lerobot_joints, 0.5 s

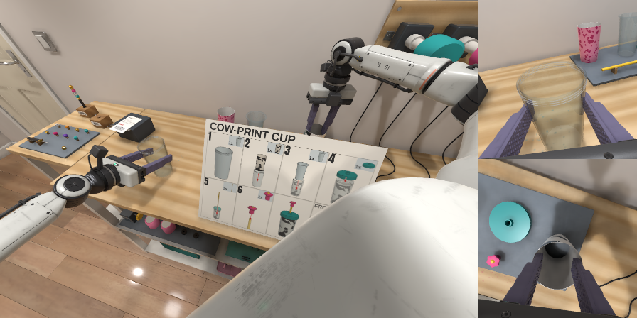R joints 111 84 -110 80 -88 91 -143, 401 -586 965, 0 0 -100, -65 -76 0, 47. L joints 67 22 -86 67 122 -15 126, 662 -62 919, 48 -79 -38, -86 -52 0, 78. Torso joints 379. Base. Head -35 46. Camera 136 -46 1349, 57 -40 -72, -57 -82 0
{"right_j1.pos": 111.1, "right_j2.pos": 83.6, "right_j3.pos": -110.2, "right_j4.pos": 80.3, "right_j5.pos": -88.0, "right_j6.pos": 91.1, "right_j7.pos": -143.4, "right_grip.pos": 37, "left_j1.pos": 66.9, "left_j2.pos": 21.9, "left_j3.pos": -85.9, "left_j4.pos": 66.6, "left_j5.pos": 122.5, "left_j6.pos": -15.5, "left_j7.pos": 125.7, "left_grip.pos": 61, "t1.pos": 379.1, "forward.pos": 0.0, "left.pos": 0.0, "turn_left.pos": 0.0, "pan.pos": -35.0, "tilt.pos": 45.7}

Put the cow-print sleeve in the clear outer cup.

{"right_j1.pos": 112.8, "right_j2.pos": 83.5, "right_j3.pos": -109.6, "right_j4.pos": 80.3, "right_j5.pos": -88.1, "right_j6.pos": 93.2, "right_j7.pos": -143.3, "right_grip.pos": 40, "left_j1.pos": 68.6, "left_j2.pos": 23.3, "left_j3.pos": -89.5, "left_j4.pos": 70.3, "left_j5.pos": 121.5, "left_j6.pos": -12.3, "left_j7.pos": 129.4, "left_grip.pos": 43, "t1.pos": 381.6, "forward.pos": 0.0, "left.pos": 0.0, "turn_left.pos": 0.0, "pan.pos": -35.0, "tilt.pos": 45.7}
